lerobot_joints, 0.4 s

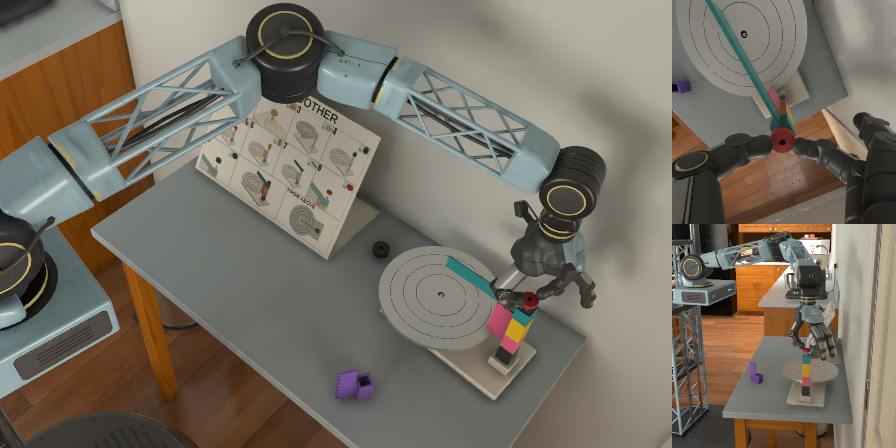R joints -1 75 -72 71 -111 -75 137, 770 -449 1033, 0 -5 -100, 92 -38 2, 23, tips 0 -26 158, 30 95 176, 0 20 160, -30 95 176. Torso joints 639. Base. Camera 16 -740 2026, 45 48 -76, 77 -64 6
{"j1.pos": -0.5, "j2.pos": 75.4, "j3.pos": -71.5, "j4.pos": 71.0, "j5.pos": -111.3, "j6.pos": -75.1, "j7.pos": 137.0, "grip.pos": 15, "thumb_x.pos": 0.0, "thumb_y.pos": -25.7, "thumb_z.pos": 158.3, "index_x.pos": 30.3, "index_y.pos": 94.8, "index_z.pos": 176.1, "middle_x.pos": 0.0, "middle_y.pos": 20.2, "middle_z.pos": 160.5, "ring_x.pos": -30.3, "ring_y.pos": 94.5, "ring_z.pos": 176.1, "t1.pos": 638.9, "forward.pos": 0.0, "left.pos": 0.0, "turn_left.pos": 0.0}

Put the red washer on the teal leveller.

{"j1.pos": -0.8, "j2.pos": 75.7, "j3.pos": -71.6, "j4.pos": 71.4, "j5.pos": -111.2, "j6.pos": -74.5, "j7.pos": 136.9, "grip.pos": 5, "thumb_x.pos": 0.0, "thumb_y.pos": -17.5, "thumb_z.pos": 154.5, "index_x.pos": 30.3, "index_y.pos": 94.8, "index_z.pos": 176.2, "middle_x.pos": 0.0, "middle_y.pos": 6.7, "middle_z.pos": 153.8, "ring_x.pos": -30.3, "ring_y.pos": 95.0, "ring_z.pos": 176.0, "t1.pos": 638.8, "forward.pos": -0.2, "left.pos": 0.0, "turn_left.pos": 0.0}
